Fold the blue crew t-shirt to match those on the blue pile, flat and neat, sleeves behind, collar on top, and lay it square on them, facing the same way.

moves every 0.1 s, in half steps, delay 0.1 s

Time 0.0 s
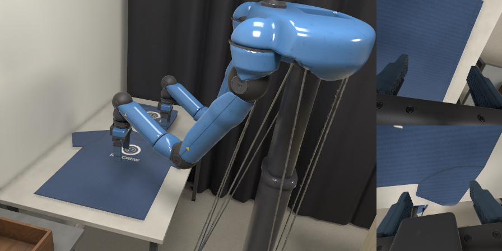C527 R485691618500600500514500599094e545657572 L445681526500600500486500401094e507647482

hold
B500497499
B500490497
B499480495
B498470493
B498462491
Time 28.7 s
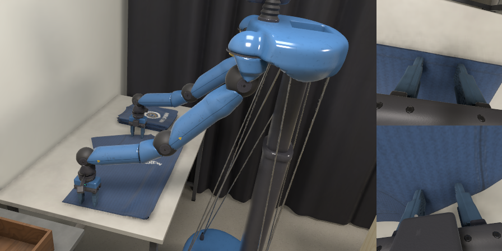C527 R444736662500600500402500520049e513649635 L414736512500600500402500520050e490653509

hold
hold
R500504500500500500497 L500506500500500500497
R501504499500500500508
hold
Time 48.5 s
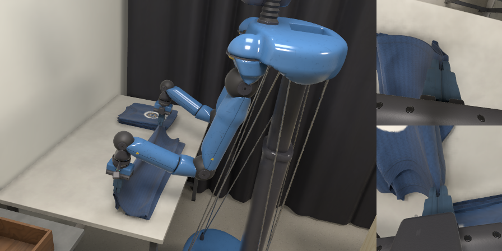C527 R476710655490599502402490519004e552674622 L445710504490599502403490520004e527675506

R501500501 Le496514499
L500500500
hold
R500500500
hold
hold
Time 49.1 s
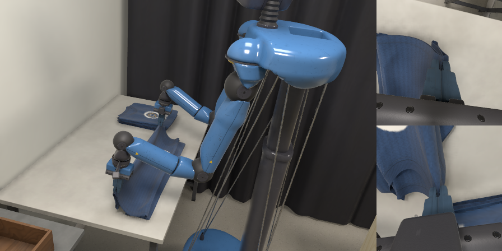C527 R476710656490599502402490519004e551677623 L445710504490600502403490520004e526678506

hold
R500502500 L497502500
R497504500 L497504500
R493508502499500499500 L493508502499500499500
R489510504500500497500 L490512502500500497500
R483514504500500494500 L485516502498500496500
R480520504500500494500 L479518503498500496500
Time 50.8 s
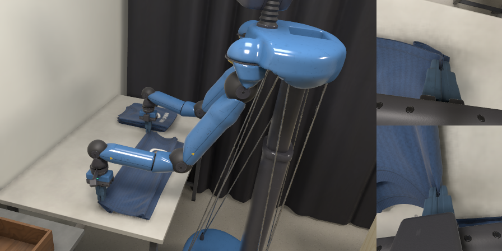C527 R458726660506600499402506519004e527666631 L427726508507600499402507520004e501667508

R466522508500500494500 L465520506498500496500
R466520508500500494500 L465520506498500496500
R469516508500500494500 L471516506498500496500
R475512507498500496500 L475512504498500496500
R479508506500500497500 L479510506500500497500
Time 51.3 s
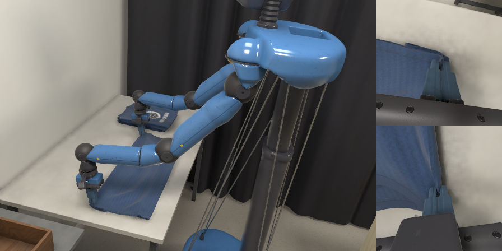C527 R449732662512599498403512519004e514655635 L418732510512599497403512520004e488658509

R483506504500500497500 L483506504500500497500
R490504502 L490504502
R496502502 L494502500
hold
R500498500
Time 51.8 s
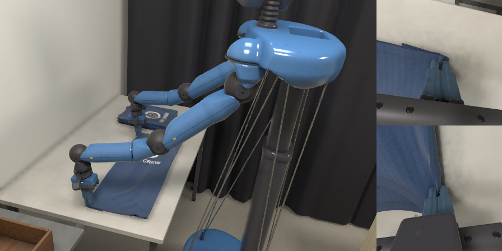C527 R446733662513599497403514519004e509649637 L415734511514599497403514520004e483653510

hold
hold
R499500501 L497500500
R497502500 L494502500
R497502500 L493502502
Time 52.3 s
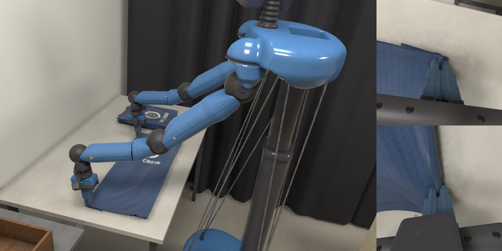C527 R446733662513599497403514519004e508648637 L414734511513599497403514520004e482652510

R497502500 L493502502
R499502501 L493502502
L494500500
L497500500
R500500500
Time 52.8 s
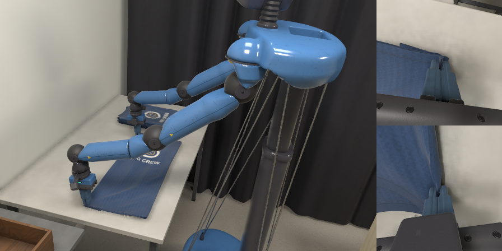C527 R445734663513599497403514519004e507647638 L412734512514599497403514520004e480649510

hold
hold
R500500500500500500524 L500500500500500500524
hold
hold
hold
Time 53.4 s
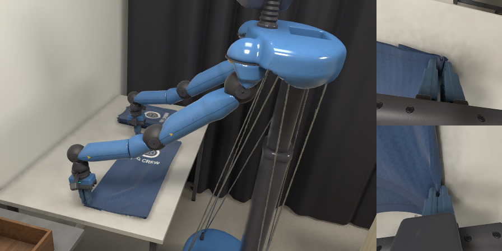C527 R445734662513599497403514519009e507647638 L412734512513599497403514520018e479648510

R500498500
hold
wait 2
R497496500 L497496500
R493492502 L493492502
R486486504500500503500 L487486502500500503500
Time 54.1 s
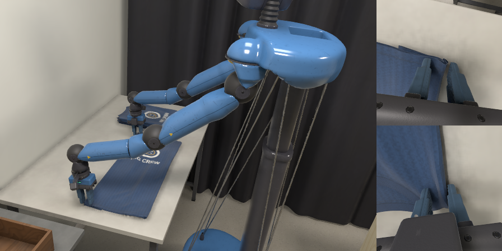C527 R445734663513599497403514519028e507646638 L412734512513599497403514520028e479648510

R483478504500500506500 L483480504500500506500
R489468504502500507500 L489468504502500507500
R497458500502500510500 L496460502503500508500
R501454499502500510500 L501456499502500510500
R507454498502500510500 L504454498502500510500
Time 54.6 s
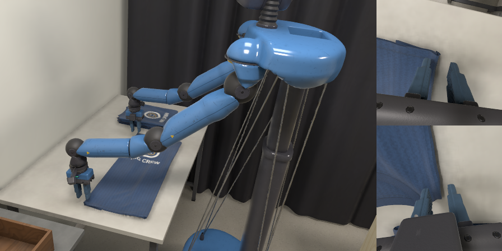C527 R442725663507600499402507519028e512653636 L409726513507600499402507520028e484654510

R509458492502500507500 L510458501502500507500
R513466488500500503500 L514464505502500504500
R516470479500500503500 L522468514500500503500
R521472470500500503500 L528472520500500503500
R525478469500500503500 L531476519
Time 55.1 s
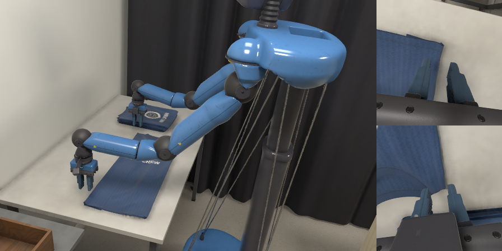C527 R445715660501600500402501519028e520661632 L413715514501600500402501520028e493661510

R522484472 L528482517
R516490479 L521490513500500500500
R509494487 L512496508
R502498494500500500500
L501500501500500500500
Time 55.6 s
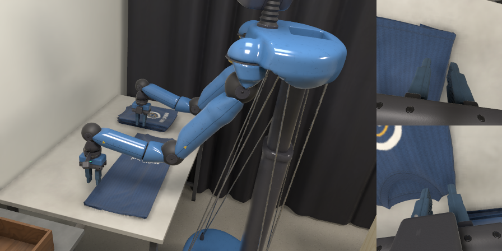C527 R449712654500600500402500519028e524664629 L418712518501600500402501520028e497664511

hold
hold
L500498500
hold
hold
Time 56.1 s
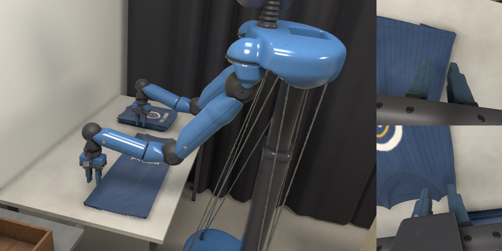C527 R449712654500600500402500519028e524665629 L418712518500600500402501520028e497664512

L500498500
hold
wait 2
R500496500 L500496500
R500484500e500486500 L500484500e500486500
R500468500e500468500 L500468500e501470501
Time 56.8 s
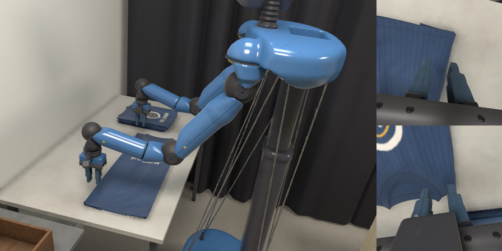C527 R449710654500600500402500519028e524664629 L418710518501600500402501520028e497663512

R501454499e500458500 L500454500e500460500
R503448500e500458500 L501448501e500458500
R503452500e500458500 L501450501e500460500
R500458500e500460500 L500456500e500460500
R500462500e500460500 L500462500e501462499
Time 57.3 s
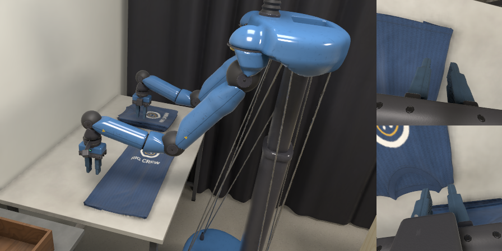C527 R449699654500600500402500519028e524654629 L418699518500600500402500520028e497654512

R500462500e500460500 L500464500e501462499
R500464500e500460500 L500464500e503462500
R500472500e503462500 L501472499e503462500
R500486500e503476500 L501486499e503478500
hold
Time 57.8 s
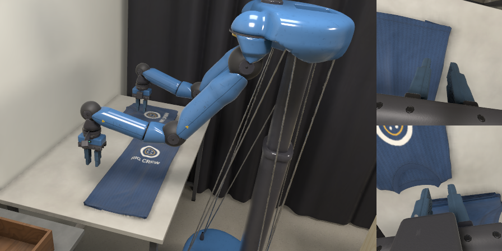C527 R449690654500600500402500519028e524643629 L418690518500600500402500520028e497642512

hold
hold
R500498500
B500500499
B499502493
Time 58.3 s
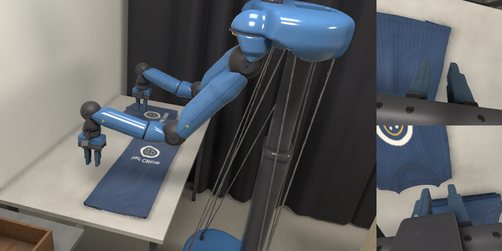C527 R449690654500600500402500519028e524643629 L418690518501600500402501520028e497643512

B498507481
B496513468
B495518456
B494523446
B493526437
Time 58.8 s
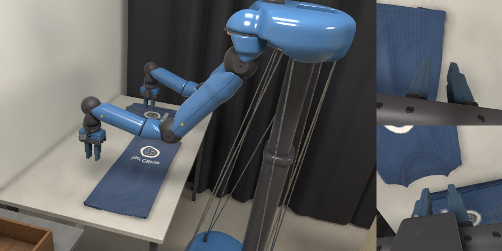C527 R464690663500600500405500533028e535643628 L415690533501600500406501533028e492643515

B493528431
L500500500 B493530427
B493530426
B492529427
B493528431
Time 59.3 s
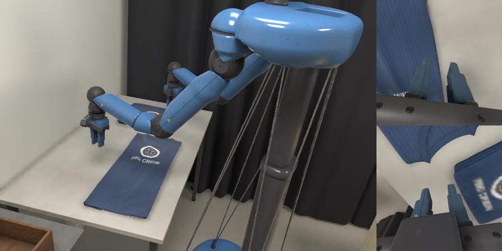C527 R497690674500600500418500557028e555643621 L414690562500600500418501557028e483643525

B494525438
B495521447
B495517458
B496512470
B498507483
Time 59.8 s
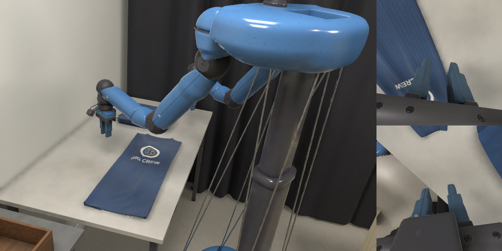C527 R520690676500600500430500571028e568643613 L418690581500600500430501572028e479643532

hold
hold
hold
hold
hold
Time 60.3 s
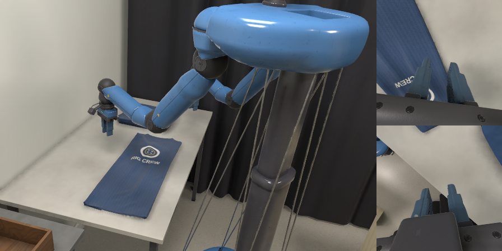C527 R521690677500600500431500572028e568643613 L418690583500600499431501572028e479643532

hold
R497498492500502500532 L501502499500502500532
R493500483500504500500 L503504500500504500500
R488502468500506500500 L504508501500506500500
R482502454500510500500 L504514501500510500500
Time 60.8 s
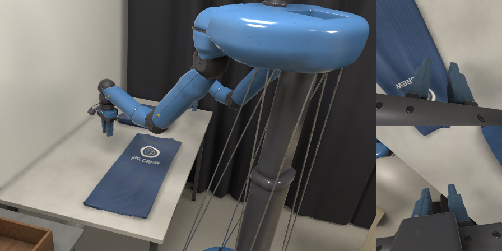C527 R519690673500600500433500574028e568644611 L419691582500600499433501574030e479643532

R472500438500516500500 L506518502500514500500
R468504424500518500500 L509522502500516500500
R464506414500520500500 L510526504500518500500
R462510410500522500500 L510528504500520500500
R463512412500524500500 L510528504501522501500
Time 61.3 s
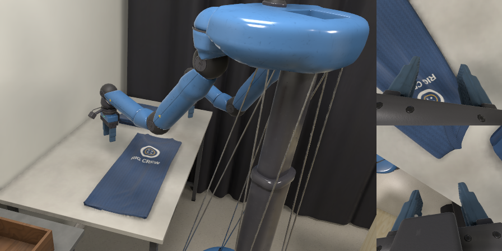C527 R510691652500600501447499585060e568649599 L421698583501600499446501584060e481644532

R465514413499524501500 L510528504501522501500
R466518414499524501500 L510530504500520500500
R469520417497522500500 L510530504500520500500
R470520420499522499500 L510528504500522500500
R471522421500524500500 L510528504500522500500
